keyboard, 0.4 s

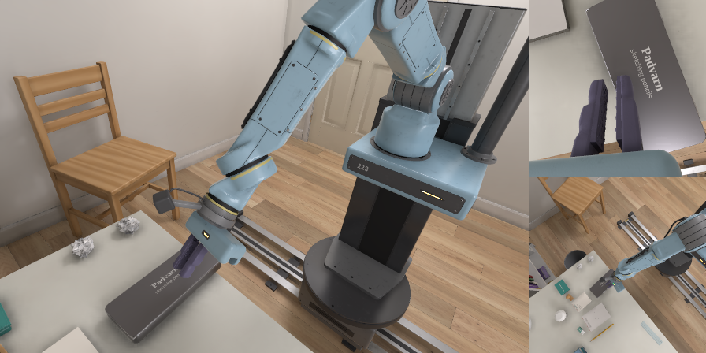R -104 386 321, -49 74 -46, -69 0 73, 10. Camera 467, 4 54 84, 100 -8 0

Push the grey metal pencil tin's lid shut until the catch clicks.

> d24 r53 w22 z60
